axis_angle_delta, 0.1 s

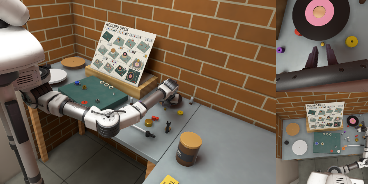R 843 -269 52, 42 32 -85, 59 -81 -1, 23. Base. Camera 35 -829 719, 60 60 -52, 74 -67 8

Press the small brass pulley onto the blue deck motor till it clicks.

position: 0.0 0.0 0.0; rotation: -0.87 -0.49 0.06 0.3
base: 0.0 0.0 0.0
